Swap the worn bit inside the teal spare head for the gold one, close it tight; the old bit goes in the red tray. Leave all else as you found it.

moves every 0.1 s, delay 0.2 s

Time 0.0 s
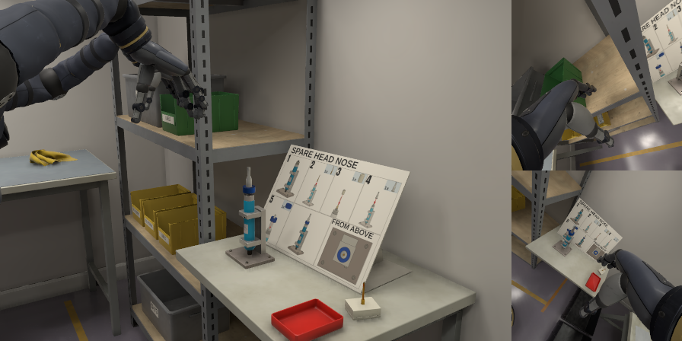C514 R458528469500600500579500561096t515488623i521606624m504606625r487607622l472604602e423505378 L434537591500600500421500439096t515512623i521394624m504394625r487393622l472396602e347522606

hold
L494500496
L484500490
L472500483
L463499477e480498509
L458499474e476490509
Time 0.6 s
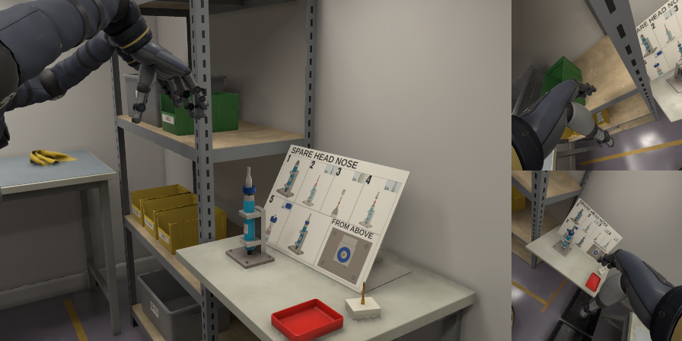C514 R458528469500600500579500561096t515488623i521606624m504606625r487607622l472604602e423506378 L430537588500600500421500438096t515512623i521394624m504394625r487393622l472396602e346523607

L456499473e473482508
L455500472e470474506
L455500471e471471503
L455500472e474475501
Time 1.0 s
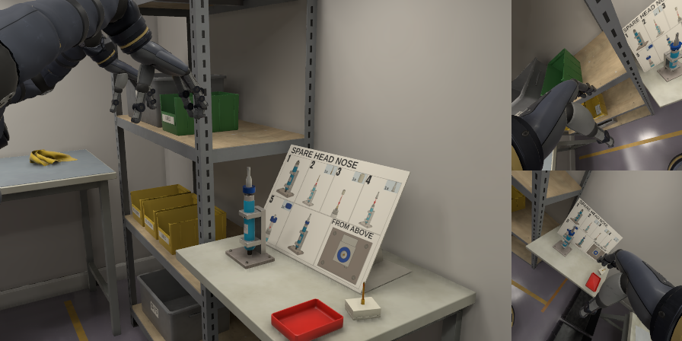C514 R458528469500600500579500561096t515488623i521606624m504606625r487607622l472604602e423506379 L412537577501600500421501438096t515512623i521394624m504394625r487393622l472396602e336519610

L457500473e479479499
L464500477e481479498
L473500483e485482497
L484500490
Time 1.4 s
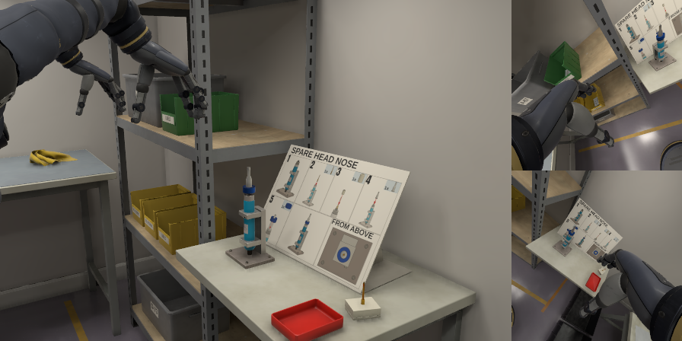C514 R458528469500600500579500561096t515488623i521606624m504606625r487607622l472604602e423506378 L394537565501600500421501438096t515512623i521394624m504394625r487393622l472396602e325508611

L493500496
hold
hold
hold
